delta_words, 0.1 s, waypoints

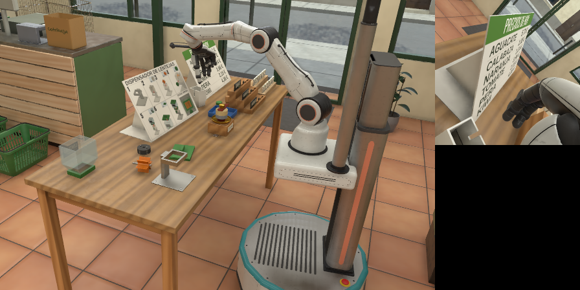R -50 674 2039, 18 98 -2, 28 -3 96, 96, tips 21 8 177, 33 125 178, 9 125 178, -14 57 94, -30 56 85. Base. Camera 851, 2 47 88, 100 -4 0

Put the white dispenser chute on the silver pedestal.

R left 7 down 7 away 5 tipaway 1 ccw 13 tipright 3 open 1t500500500i500500500m500500500r500500500l500500500 B500500500
